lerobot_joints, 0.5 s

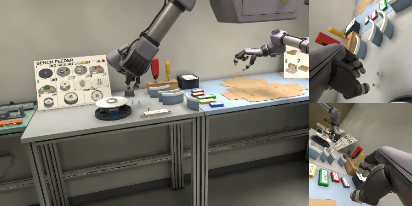R joints -7 34 109 96 -59 -66, 430 -220 177, 25 51 -83, 37 74 56, 40, tips 15 19 124, 23 74 126, 5 75 125, -11 40 66, -27 38 60. L joints -1 39 96 69 -61 -70, 472 412 109, 27 8 -96, -47 88 -6, 22, tips 15 -28 125, 22 -65 125, 5 -64 125, -11 -40 66, -27 -38 60. Torso joints 623. Base. Camera -885 591 503, 92 -20 -34, -23 -97 -6
{"right_j1.pos": -6.9, "right_j2.pos": 34.3, "right_j3.pos": 109.4, "right_j4.pos": 96.2, "right_j5.pos": -59.1, "right_j6.pos": -66.4, "right_grip.pos": 42, "right_thumb_x.pos": 14.8, "right_thumb_y.pos": 19.3, "right_thumb_z.pos": 124.5, "right_index_x.pos": 22.9, "right_index_y.pos": 74.1, "right_index_z.pos": 125.7, "right_middle_x.pos": 5.0, "right_middle_y.pos": 74.6, "right_middle_z.pos": 125.1, "right_ring_x.pos": -11.3, "right_ring_y.pos": 40.0, "right_ring_z.pos": 66.2, "right_little_x.pos": -27.0, "right_little_y.pos": 37.5, "right_little_z.pos": 59.6, "left_j1.pos": -0.8, "left_j2.pos": 39.3, "left_j3.pos": 95.6, "left_j4.pos": 69.2, "left_j5.pos": -60.9, "left_j6.pos": -70.0, "left_grip.pos": 23, "left_thumb_x.pos": 15.4, "left_thumb_y.pos": -27.6, "left_thumb_z.pos": 124.6, "left_index_x.pos": 22.1, "left_index_y.pos": -64.8, "left_index_z.pos": 125.1, "left_middle_x.pos": 5.0, "left_middle_y.pos": -64.5, "left_middle_z.pos": 125.4, "left_ring_x.pos": -11.3, "left_ring_y.pos": -40.1, "left_ring_z.pos": 66.5, "left_little_x.pos": -27.1, "left_little_y.pos": -37.8, "left_little_z.pos": 59.7, "t1.pos": 622.7, "forward.pos": 0.0, "left.pos": 0.0, "turn_left.pos": 0.0}

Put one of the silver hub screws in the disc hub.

{"right_j1.pos": -6.9, "right_j2.pos": 34.4, "right_j3.pos": 109.4, "right_j4.pos": 96.3, "right_j5.pos": -59.1, "right_j6.pos": -66.4, "right_grip.pos": 42, "right_thumb_x.pos": 14.5, "right_thumb_y.pos": 18.7, "right_thumb_z.pos": 124.6, "right_index_x.pos": 23.0, "right_index_y.pos": 74.3, "right_index_z.pos": 125.7, "right_middle_x.pos": 5.0, "right_middle_y.pos": 75.0, "right_middle_z.pos": 125.2, "right_ring_x.pos": -11.3, "right_ring_y.pos": 39.9, "right_ring_z.pos": 65.5, "right_little_x.pos": -27.0, "right_little_y.pos": 37.5, "right_little_z.pos": 59.7, "left_j1.pos": 0.4, "left_j2.pos": 28.7, "left_j3.pos": 90.1, "left_j4.pos": 60.7, "left_j5.pos": -55.5, "left_j6.pos": -75.7, "left_grip.pos": 11, "left_thumb_x.pos": 15.2, "left_thumb_y.pos": -33.1, "left_thumb_z.pos": 123.2, "left_index_x.pos": 22.0, "left_index_y.pos": -62.0, "left_index_z.pos": 124.8, "left_middle_x.pos": 5.0, "left_middle_y.pos": -62.4, "left_middle_z.pos": 124.4, "left_ring_x.pos": -11.3, "left_ring_y.pos": -40.0, "left_ring_z.pos": 64.5, "left_little_x.pos": -27.1, "left_little_y.pos": -37.8, "left_little_z.pos": 57.5, "t1.pos": 622.8, "forward.pos": -0.1, "left.pos": 0.2, "turn_left.pos": 0.0}
